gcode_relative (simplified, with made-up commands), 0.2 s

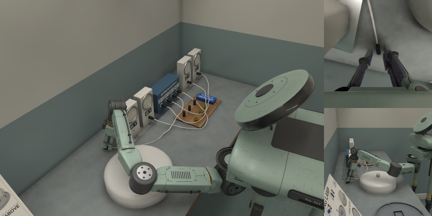R 839 11 40, 29 10 -95, -34 94 0, 28. Base. Camera 120 729 976, 39 -70 -60, -89 -46 -4

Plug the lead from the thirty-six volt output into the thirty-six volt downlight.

G91 G1 X-0.1 Y0.3 Z-10.6
